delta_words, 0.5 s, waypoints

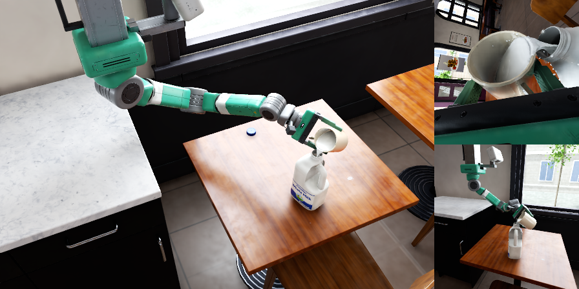R 352 957 929, 85 27 -46, -45 82 -35, 80. Base. Camera 1969, -2 72 69, 100 3 0

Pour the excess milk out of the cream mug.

R up 3 near 1 tipaway 1 tipright 2 close 10 B500500500
